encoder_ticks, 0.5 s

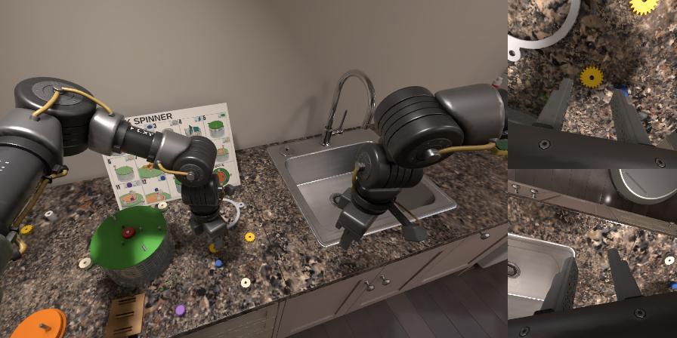R joints 109 23 -109 124 -71 8 137, 430 -159 211, 0 0 -100, -79 61 0, 35. L joints 93 22 -119 107 -62 -5 -52, 470 171 64, 0 0 -100, -71 -71 0, 44. Torso joints 883. Base. Camera 132 10 673, 72 9 -69, 13 -99 0
3291,2312,807,3460,1239,2144,3610,35,3103,2294,690,3263,1344,1986,1458,44,883,0,0,2048

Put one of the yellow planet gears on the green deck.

3291,2312,807,3461,1239,2144,3611,35,3038,2282,672,3204,1378,1947,1414,44,883,0,0,2048
